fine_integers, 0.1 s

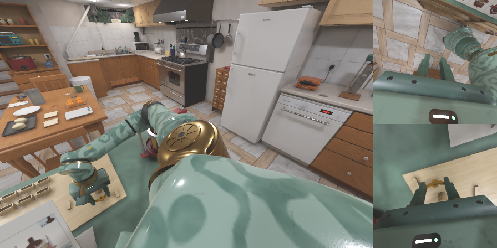R 418 -335 46, 0 1 -100, 75 66 0, 44. L 376 263 350, -1 0 -100, -66 -75 0, 26. Base. Head -86 35. Camera 55 -88 595, 6 -82 -57, -100 -7 0
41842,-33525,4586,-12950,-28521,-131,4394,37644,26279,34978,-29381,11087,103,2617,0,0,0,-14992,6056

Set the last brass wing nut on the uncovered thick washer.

40217,-35423,8754,-12949,-28506,-133,3405,37607,26261,35000,-29379,11087,95,2617,-4,-5,-3,-14983,6058
